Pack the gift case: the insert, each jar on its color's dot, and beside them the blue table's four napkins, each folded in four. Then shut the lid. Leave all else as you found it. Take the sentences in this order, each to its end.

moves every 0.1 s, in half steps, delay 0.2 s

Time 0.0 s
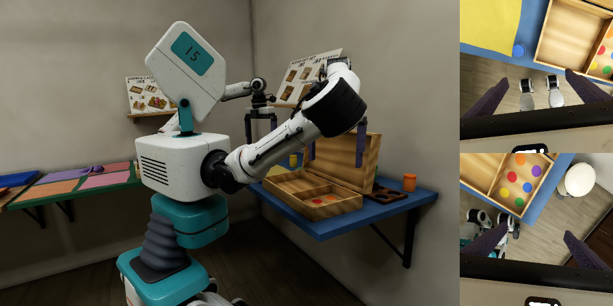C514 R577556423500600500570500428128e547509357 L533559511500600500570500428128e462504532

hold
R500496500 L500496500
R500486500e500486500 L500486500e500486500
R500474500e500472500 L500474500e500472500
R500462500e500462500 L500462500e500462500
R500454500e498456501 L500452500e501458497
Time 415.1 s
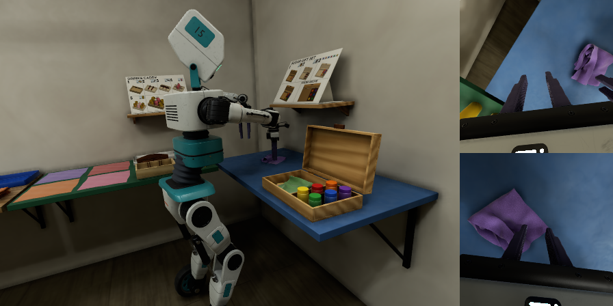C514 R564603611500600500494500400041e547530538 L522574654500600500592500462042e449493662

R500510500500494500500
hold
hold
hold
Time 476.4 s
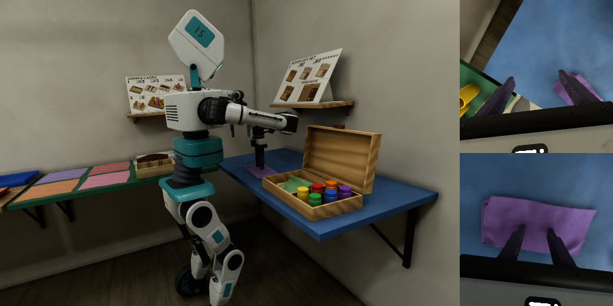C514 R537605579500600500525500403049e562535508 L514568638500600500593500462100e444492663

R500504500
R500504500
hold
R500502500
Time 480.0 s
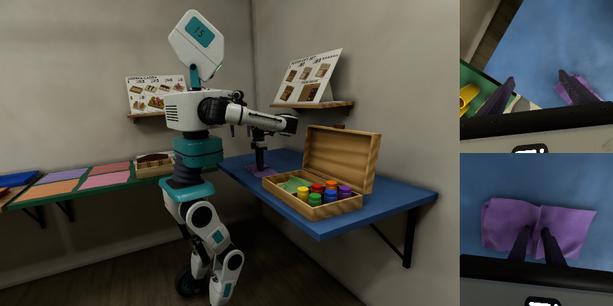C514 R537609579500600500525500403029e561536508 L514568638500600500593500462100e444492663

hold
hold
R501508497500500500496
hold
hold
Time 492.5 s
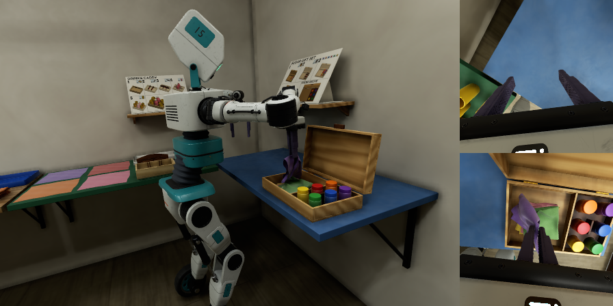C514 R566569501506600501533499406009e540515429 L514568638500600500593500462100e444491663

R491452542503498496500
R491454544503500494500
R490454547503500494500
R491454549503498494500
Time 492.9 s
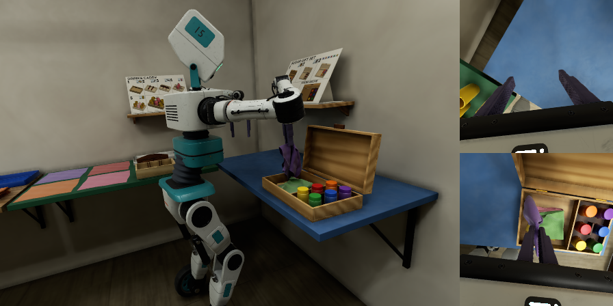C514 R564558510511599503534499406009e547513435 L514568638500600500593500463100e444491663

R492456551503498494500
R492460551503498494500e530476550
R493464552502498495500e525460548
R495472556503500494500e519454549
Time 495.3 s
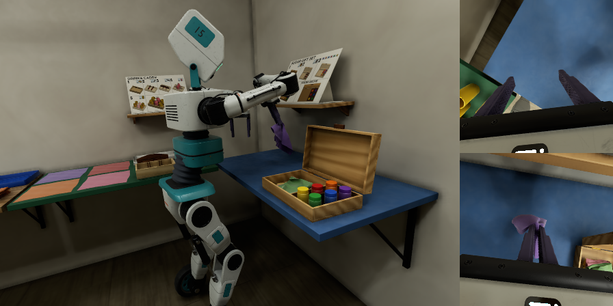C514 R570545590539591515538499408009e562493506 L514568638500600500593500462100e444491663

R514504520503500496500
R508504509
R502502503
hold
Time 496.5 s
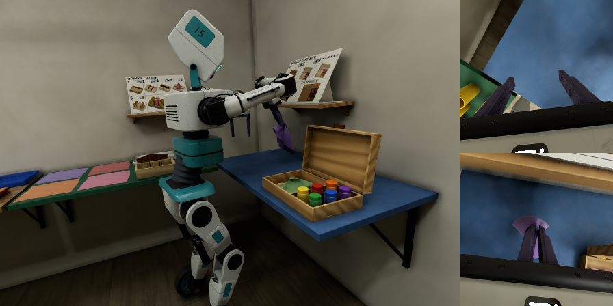C514 R574547596542589517538500408009e561495511 L514568638500600500593500463100e444491663

hold
hold
hold
hold
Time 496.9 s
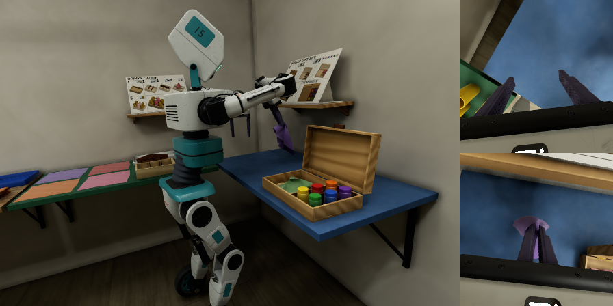C514 R574547596542589517538500408009e561495511 L514568638500600500593500463100e444491663

hold
hold
hold
hold
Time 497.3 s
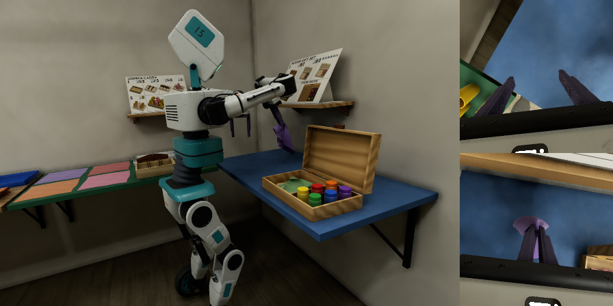C514 R574547596542589517538500408009e561495511 L514568638500600500593500463100e444491663

hold
R497506499
R497514499
R495522498499500503500
R491530496
R487536493499500503500
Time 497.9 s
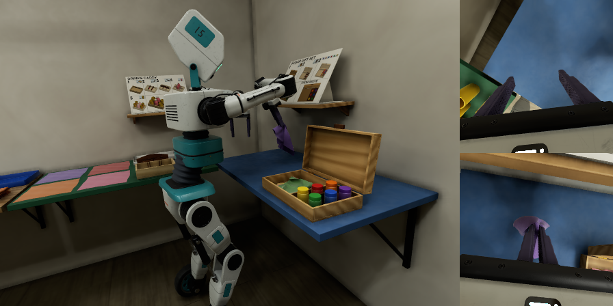C514 R573549596542589517538500408009e561495511 L514568638500600500593500462100e444491663

R482540492497500504500
R475540489497500506500
R469536485498500508500
R468534484498500508500
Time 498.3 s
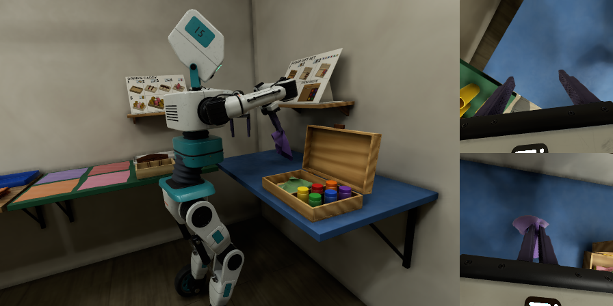C514 R570557594539591516538499408009e562499511 L514568638500600500593500462100e444491663

R466536485496500509500
R466536485496500509500
R465534483496500509500
R465534483496500509500
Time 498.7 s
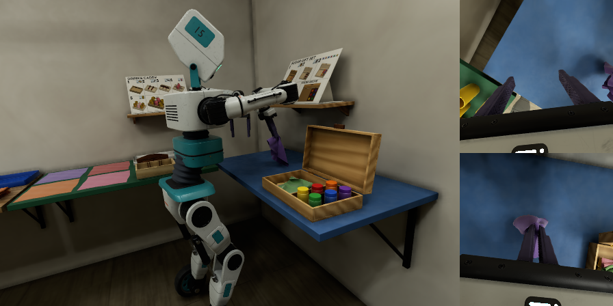C514 R563565591533593514538500408009e563502510 L514568638500600500593500462100e444491663

R466534485496500509500
R466536485496500509500
R468534484496500509500
R468534484496500509500
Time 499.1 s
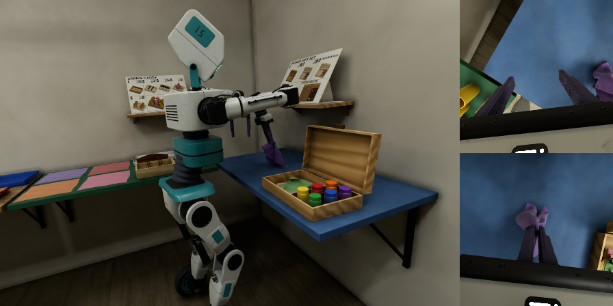C514 R555572587527596511538500408009e564506510 L514568638500600500593500463100e444491663

R468534484498500508500
R465534483496500509500
R465534483496500509500
R466534485497500511500
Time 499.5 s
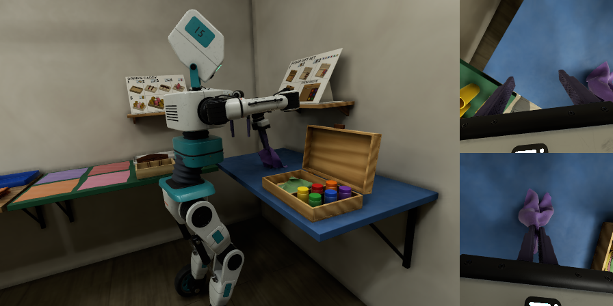C514 R548580583521597508538500408009e564510509 L514568638500600500593500463100e444491663

R465534483497500511500
R467534482496500509500
R467534482496500509500
R466534485494500510500
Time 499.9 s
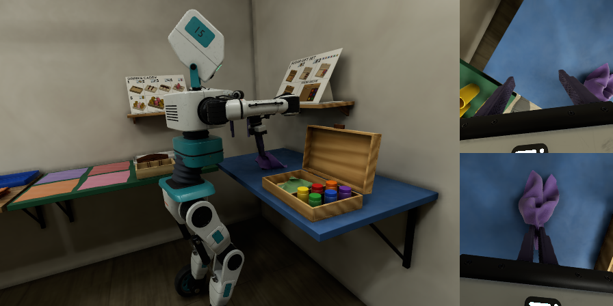C514 R540587580514599506538500408009e564515509 L514568638500600500593500462100e444491663

R465534483495500512500
R465532483496500509500e501512497
R467532482498500508500e499514498
R467532482497500506500
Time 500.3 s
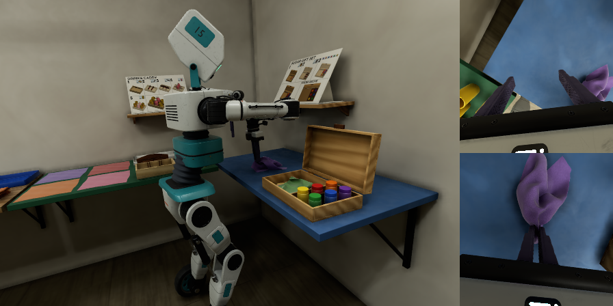C514 R533595576506600502538500408009e564520509 L514568638500600500593500463100e444491663

R469532481498500505500
R472528483498500505500
R476522486
R482518489499500503500
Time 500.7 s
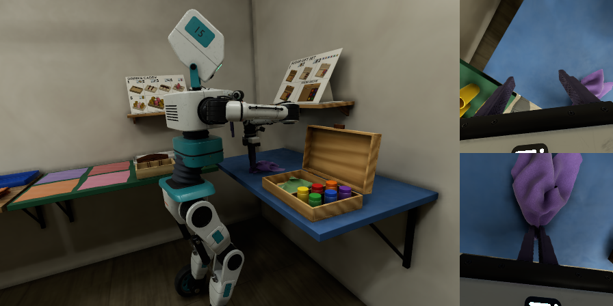C514 R526602572502600500538500408009e564523508 L514568638500600500593500463100e444491663

R489512492
R495506496
hold
hold
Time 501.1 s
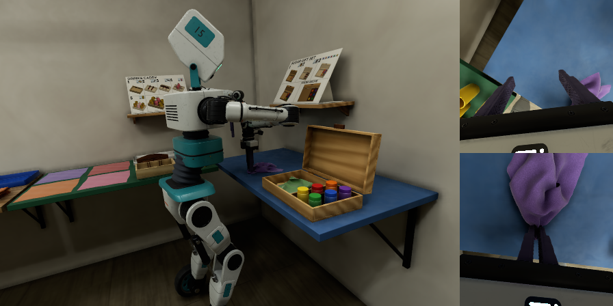C514 R523605570500600500538500408009e564526508 L514568638500600500593500462100e444491663

R500500500498500501514
hold
hold
hold
hold
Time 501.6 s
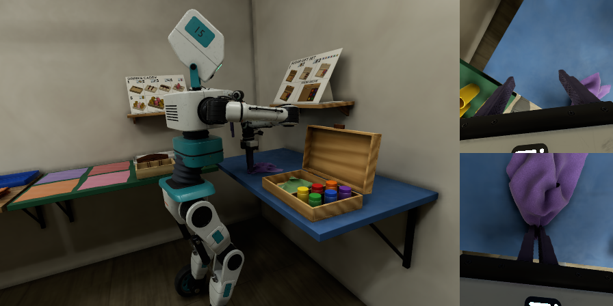C514 R522605570500600499538499408009e563526508 L514568638500600500593500463100e444491663

hold
R500500500500500500506
R500498500
R500494500
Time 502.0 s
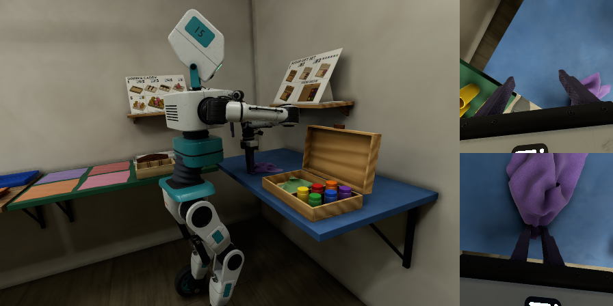C514 R522605570500600499538499408023e563526508 L514568638500600500593500462100e444491663

R500486500
R500480500
R500468500
R500460500500500500503 L500500500500500500497
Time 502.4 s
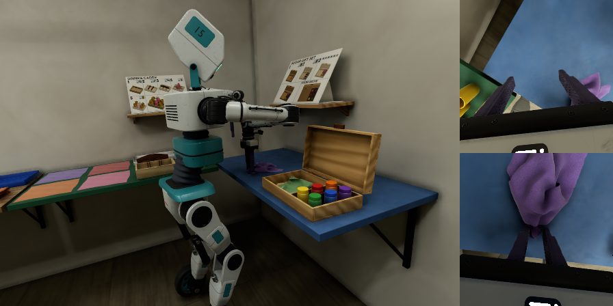C514 R522604570500600499538499408029e564526508 L514568638500600500593500463100e444491663

R503470496500504500500 L505502497500496500500
R506484490500510500500 L509506492500492500500
R509488483500516500500 L514512488501486502491
R513486479500522500500 L519514485501480502480
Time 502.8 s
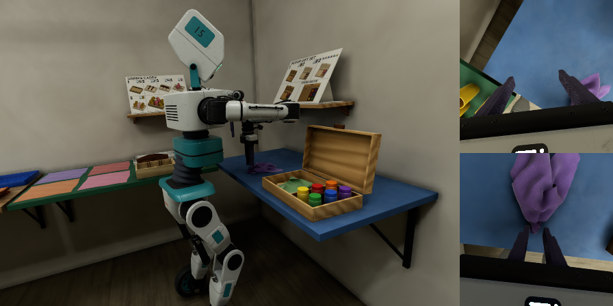C514 R523597569500600499537499407029e564522508 L515568638500600500593500464097e445491663

R515480473500528500500 L526518481500476500500
R517476470500532500500 L530520476499472498488
R518474467500534500500 L532522475499470498500
R520474466500534500500 L530522476500470500488
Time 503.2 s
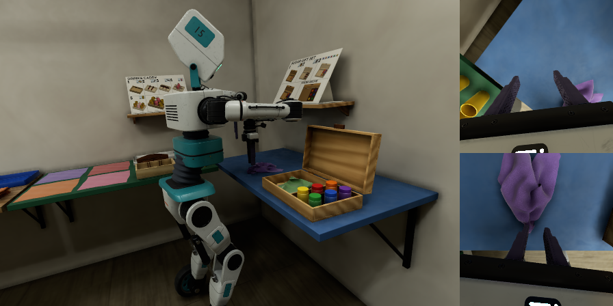C514 R525593565500600500522500402032e566520502 L519571634499600500597501477077e451491661

R520476466500534500500 L530520476500470500500
R521476468498534501500 L532520475500470500489
R521478468498534501500 L533522472502470499500e540498477
R523480467500534500500 L534524467501470497497
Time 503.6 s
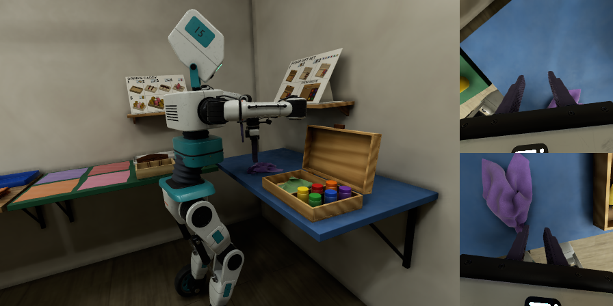C514 R529588558500600500496500400032e567518492 L526576629499600500600501500053e459492658

R525482467500534500500 L537524461499470498500
R528484468500534500503 L542528456500472500500
R532486471500534500500 L547530448500472500500
R532488471498534501500 L547530441499470498500
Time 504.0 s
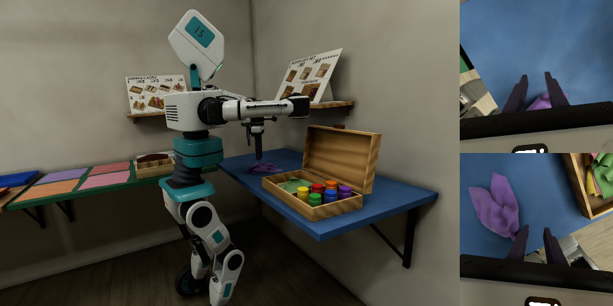C514 R534583550499600500470500405032e567516482 L533581622499600500597501523039e468493653

R531488469498534501500 L548530439501470497500
R531488469499534498500 L551532439502470499500
R531488469499534498500 L552534437499470498500e556520441
R531488469500532500500 L548534439499472498500
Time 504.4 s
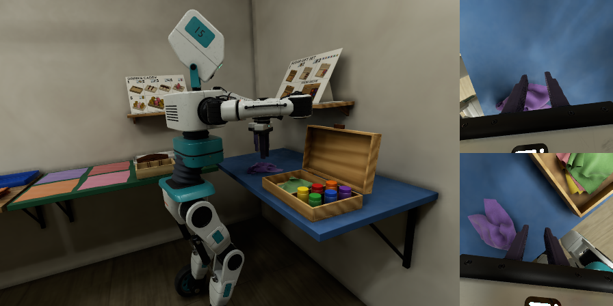C514 R541580544499600500446500416035e565514472 L544588610499600500590501544039e481497644

R526488474500528500500 L539530446499478498500
R522490478500524500503 L531524453499484498500
R517492486500518500500 L522518465501490497500
R512496489500512500500 L515512473501492497500
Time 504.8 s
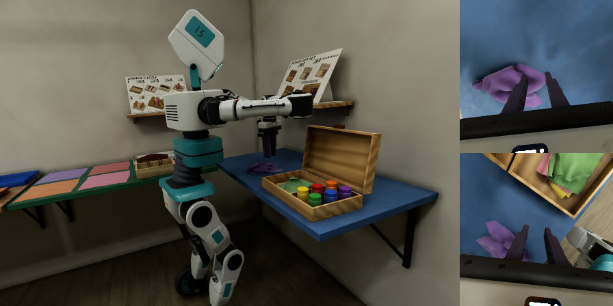C514 R548578537499600500428500431035e563513464 L554595596499600500579501562039e492502631

R506498494500506500500 L508508486
hold
R500500500
hold
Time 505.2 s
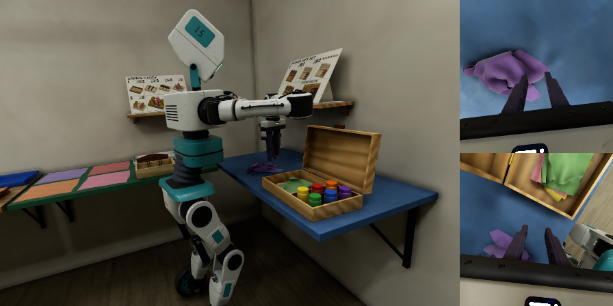C514 R551577535499600501421500439038e562513460 L557598590500600500574500567039e496505625

L500498500
hold
hold
hold
L500516500
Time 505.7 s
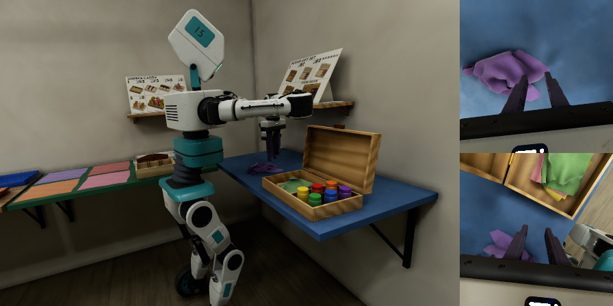C514 R551576535499600500421500439038e562513460 L557598591500600500574500567039e496505626

L500534500
L500540500
L501536502
L501522502500500500500
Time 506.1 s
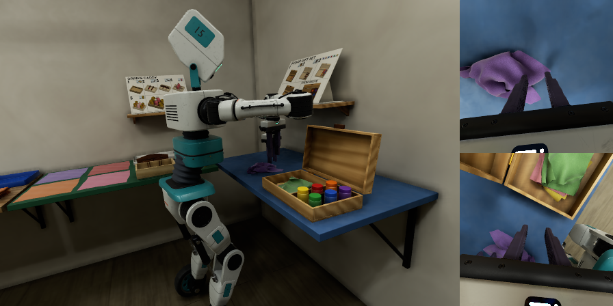C514 R551577535499600500421500439038e562513460 L557602591500600500574500567039e496507625

hold
L500500500
hold
hold
L500502500
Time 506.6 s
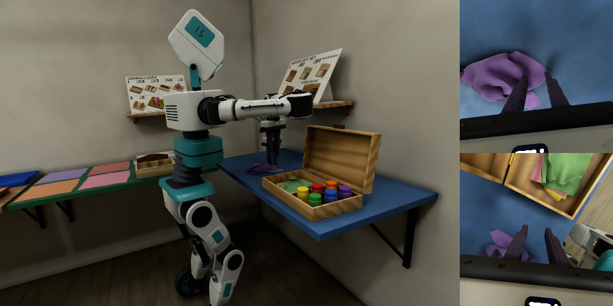C514 R551576535499600500421500439038e562513460 L557606591500600500575500567039e497510625

L500504500
L500504500
L500504500
hold
L500502500
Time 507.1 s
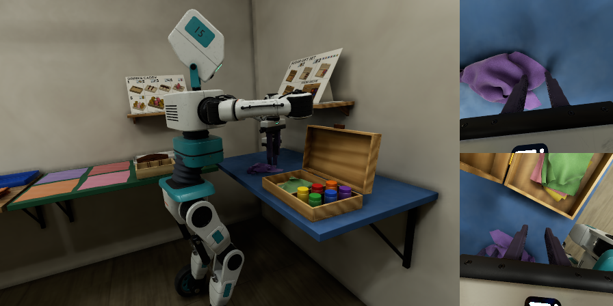C514 R551577535499600500421500439038e562513460 L557607591500600500574500567039e497510625

L500504500
hold
L500502500
L500502500
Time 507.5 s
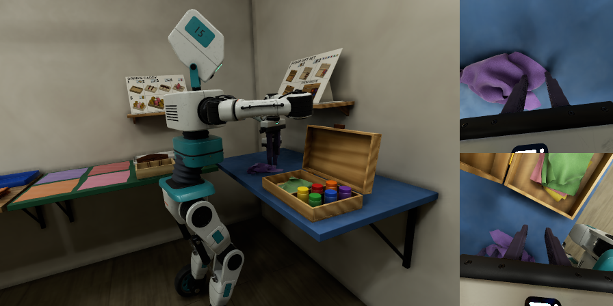C514 R551576535499600500421500439038e562513460 L557608591500600500574500567039e497511625

L500504500
L500504500
hold
L500502500500500500494
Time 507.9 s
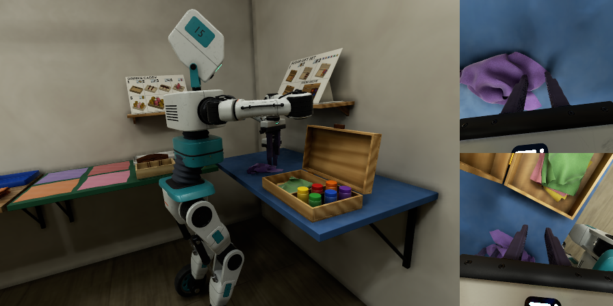C514 R551577535499600500421500439038e562513460 L557608591500600500574500567039e497511624

L500504500
L500504500500500500494
L500504500
hold
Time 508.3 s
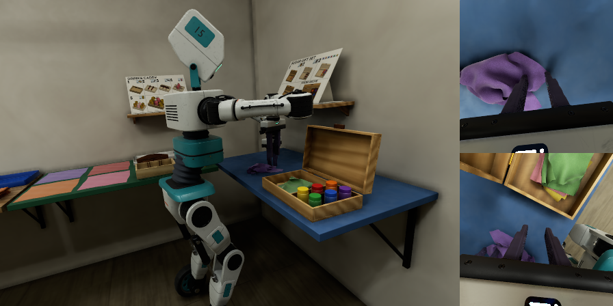C514 R551576535499600500421500439038e562513460 L557609591500600500574500567039e497512624

L500506500
L500506500500500500496
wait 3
L500504500
hold
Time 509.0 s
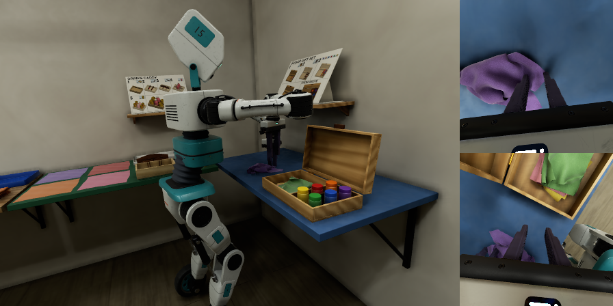C514 R550576535499600500421500439038e562513460 L557609591500600499574501567033e497512624

L500506500500500500496
hold
L500506500500500500496
hold
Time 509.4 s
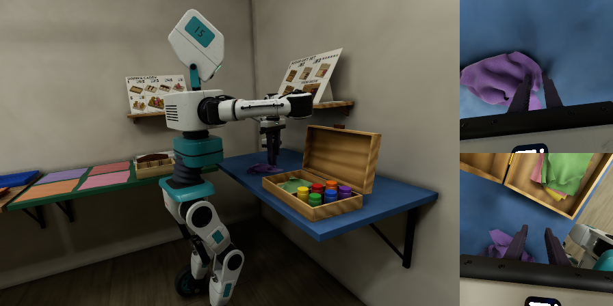C514 R550576535499600500421500439038e562513460 L557609591500600499575501567025e497512624

L500506500503500501495
hold
L499506503500500500496
hold
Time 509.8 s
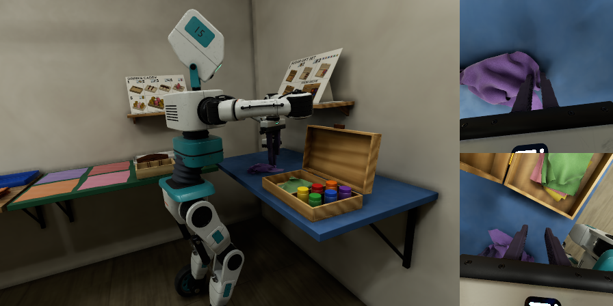C514 R550576535499600500421500439038e562513460 L558609590500600500574501567017e497512624

L498506501500500500494
L500506500502500499494
L501506502502500499495
hold
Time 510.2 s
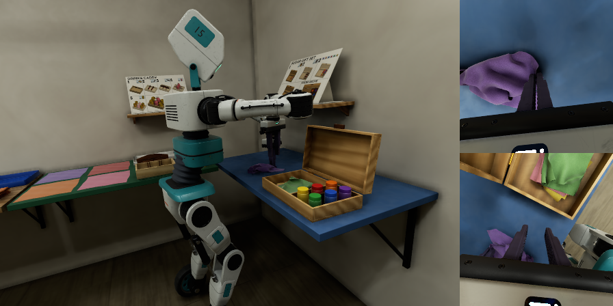C514 R550576535499600500421500439038e562513460 L557609590500600499575501567004e497512624

L499506503501500502500
hold
L498508501
hold
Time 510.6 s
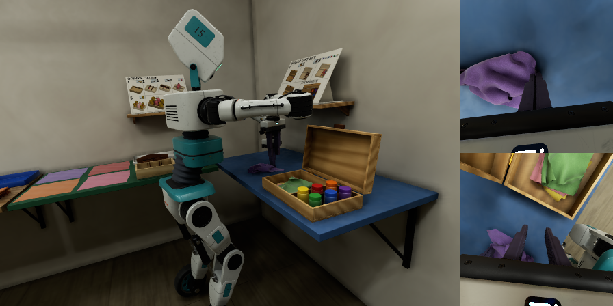C514 R550576535499600500421500439038e562513460 L558609591500600499575500567002e497512624

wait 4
R504504507500504500500e502496508 L497502504
R506508515500506500500e505496518 L495496507500498500500
R508512523500508500500e508500526 L491486512502496499500
R509516529500510500500 L487480514502494499500
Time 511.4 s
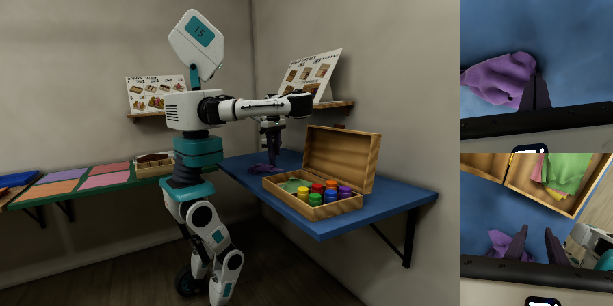C514 R551577536499600500420500440038e562513461 L557609591500600500574501567002e497512624

R511518535500512500500 L481484520500490500500
R515522542500514500500 L478492531500486500500
R517524546500516500500 L476498534499484503500
R517524546500516500500 L476498534499484503500
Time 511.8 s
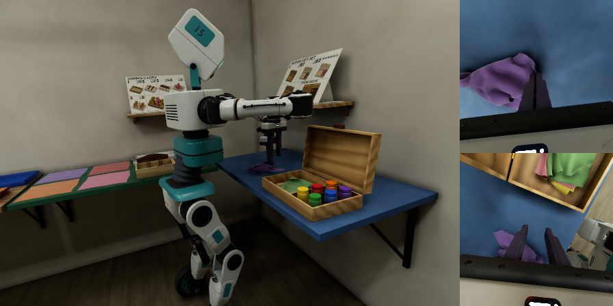C514 R553581542499600500415499447038e564513467 L554605595501600500570499571002e495508628

R517522546501516497500 L473498534500484500500
R515522547501516497500 L474500535500484500500
R515522547502516499500 L474500535500484500500
R517522546502516499500 L474500535501484502500
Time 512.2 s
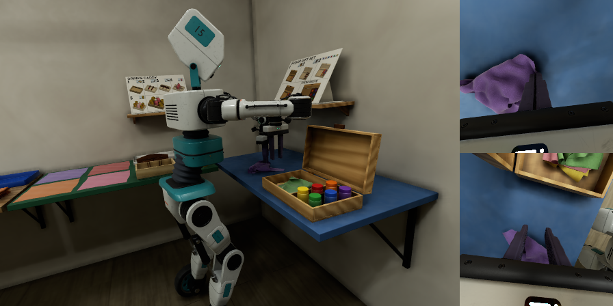C514 R557586553500600500409499458038e566516477 L548605602500600500561500579002e490505635

R517522546500516500500 L473498534501484502500
R514520545500516500500 L475498533500484500500
R511518540502514499500 L478500531500486500500
R510516534502512499500 L482500526501488502500
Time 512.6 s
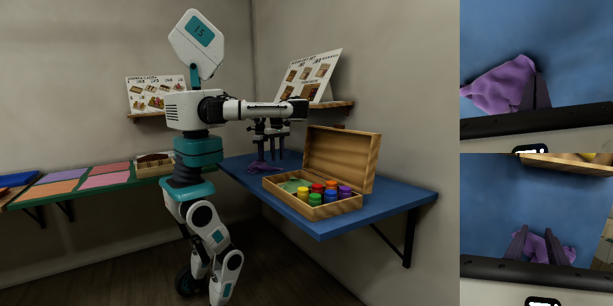C514 R560591563499600499405499469038e567519487 L542605610500600500551500586002e485503642

R509512525502510499500 L487500519501490502500
R507508517502506499500 L491500512500494500500
R503504510 L494500506
hold
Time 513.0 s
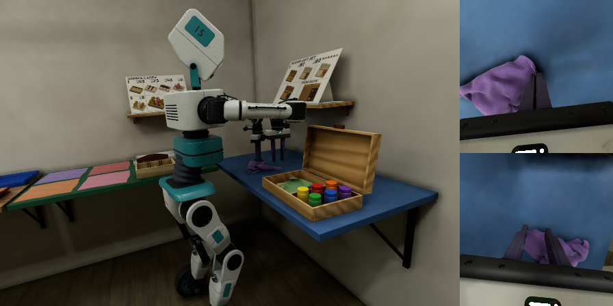C514 R562594569499600500403499478038e567521494 L539605615499600500543500590002e481502646

hold
hold
R500502504500502500500 L500500500497500499500
R500504509500504500500 L500500500496498497500
R499508514500506500500 L500500500494498497500
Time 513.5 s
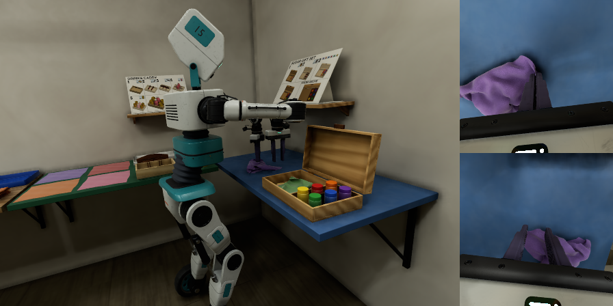C514 R562594570499600500402500478038e566521495 L538605615500600500543500590002e480502646

R499512519500508500500 L500500500492500498500
R500516525500510500500 L498502501489498497500
R502518529500510500500 L498500501488498495500
R502518531500512500500 L497500502487498493500
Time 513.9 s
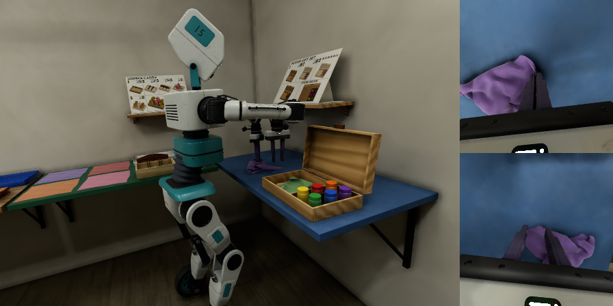C514 R562596573499600500402499482038e566522498 L538605615501600496542503591002e478503649

R501518530500512500500 L498500501487498493500
R500522525499510498500 L498500501486498496500
R501524522501508497500 L498500501486498496500
R500524516502504499500 L498500501488498495500
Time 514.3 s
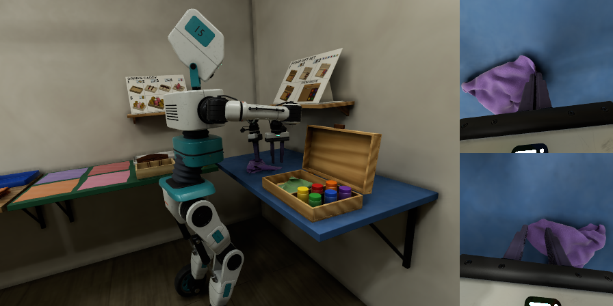C514 R562600580499600500400499491038e565524505 L538605616506599487541510591002e473505653

R499522510 L499500498491498496500
R499518507500502500500 L499500498495500498500
R501512506 L500500500495500498500
hold
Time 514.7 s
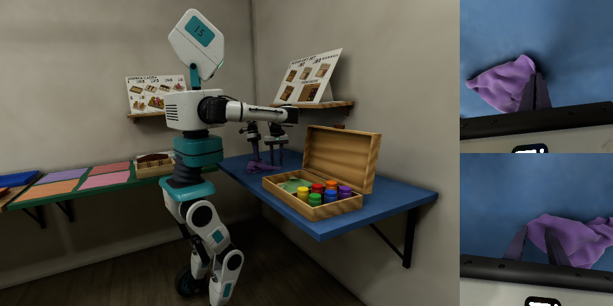C514 R562605583500600500400500495038e563527509 L538605616509597478540516590002e468507656

L498500501
hold
L500500500
hold
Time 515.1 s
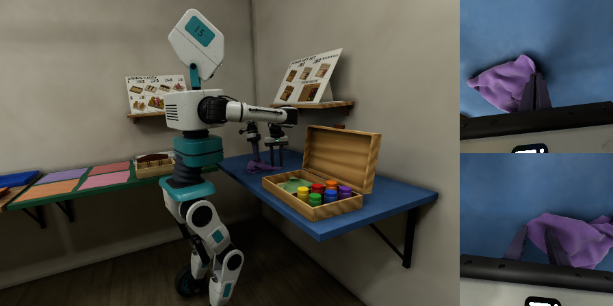C514 R562606584500600500400500495038e563528510 L538605616510597476540518590002e467508657

R500502500
R500504500
R500504500
R500504500
R500504500
